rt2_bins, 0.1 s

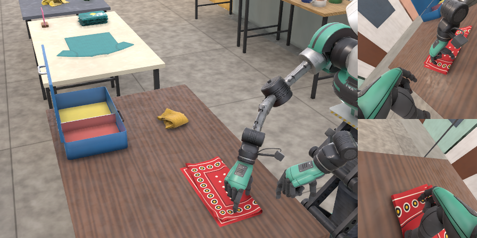R 609 93 18, -6 -5 -100, 83 55 -8, 53, tips 15 0 124, 15 93 125, 6 44 75, -10 40 66, -22 39 59. L 550 281 163, -1 -1 -100, -85 52 0, 53, tips 15 0 125, 15 -93 126, 7 -43 74, -10 -40 66, -21 -39 60. Base. Camera 1204 1016 960, -33 -80 -50, -92 39 -2

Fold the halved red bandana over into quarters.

0 126 128 127 128 128 127 115 128 128 128 128 128 128 128 128 128 128 128 128 128 128 128 128 128 128 128 128 128 114 128 128 128 128 128 128 128 128 128 128 128 128 128 128 128 128 128 128
